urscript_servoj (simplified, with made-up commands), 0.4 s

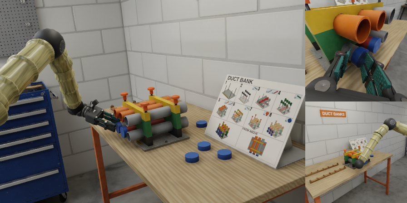R joints 117 -11 23 79 103 91 166, 847 -117 69, 13 -91 -38, -95 0 -33, 37. Torso joints 566. Base. Camera -252 -975 526, 84 48 -25, 47 -88 -10
servoj([2.0439, -0.1938, 0.3971, 1.3710, 1.8028, 1.5894, 2.8898])
rq_move(171)
set_torso([0.566])
set_base([0.000, 0.000, 0.0000])

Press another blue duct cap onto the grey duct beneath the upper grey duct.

servoj([2.0589, -0.2225, 0.4289, 1.3505, 1.8327, 1.6278, 2.8652])
rq_move(173)
set_base([0.000, 0.000, 0.0004])
